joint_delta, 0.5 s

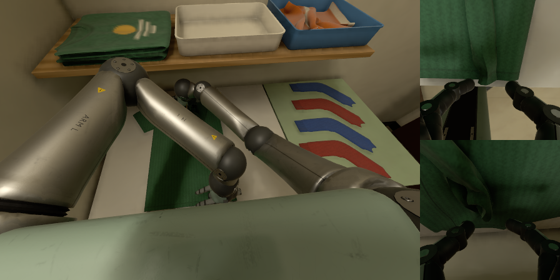R joints 48 -3 -43 63 -33 -74 -16, 722 42 827, 53 0 -85, 0 100 0, 38, tips 0 -29 145, 23 103 129, 0 27 146, -23 98 133. L joints 90 -10 -111 125 -69 -15 -48, 223 -75 809, 0 -9 -100, 0 -100 9, 38, tips 0 29 145, 23 -102 130, 0 -27 146, -23 -103 129. Torso joints 702. Base. Head -6 59. Camera 123 -8 1413, 51 -6 -86, -11 -99 0

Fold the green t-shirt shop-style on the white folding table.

R500499502503498497500501t500500500i500500500m500501501r500505495 L503491504487494511499499t500499500i500499500m500501500r500500500 B500500500
